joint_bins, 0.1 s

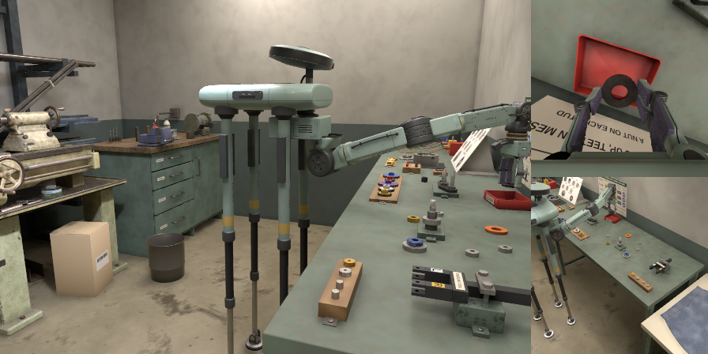R joints 16 111 -98 45 110 -100 4, 883 86 945, 0 0 -100, -42 91 0, 55. Torso joints 573. Base. Camera 560 -1507 1241, -36 91 -20, 93 36 0

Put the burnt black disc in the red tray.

129 127 128 130 128 129 129 97 128 128 128 128
